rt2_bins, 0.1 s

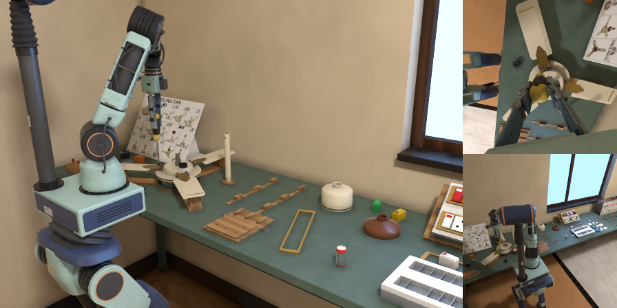R 406 210 260, -2 0 -100, 88 47 -2, 31. Base. Camera -651 -1167 689, 69 65 -31, 67 -74 -3

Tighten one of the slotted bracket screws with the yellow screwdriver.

0 128 128 128 128 128 171 215 128 128 128
